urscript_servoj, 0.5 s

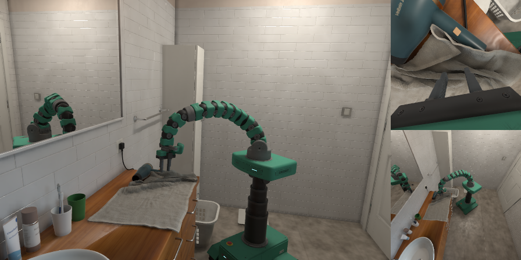R joints 48 18 -25 10 29 24 -109, 684 -140 257, 7 0 -100, -99 -14 -7, 40. Torso joints 276. Camera 1345 1153 799, -55 -81 -20, -83 55 3
servoj([0.8331, 0.3131, -0.4436, 0.1765, 0.5054, 0.4199, -1.8949])
rq_move(162)
set_torso([0.276])

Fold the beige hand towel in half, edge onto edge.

servoj([0.9192, 0.3675, -0.4593, 0.1029, 0.3754, 0.4650, -2.1677])
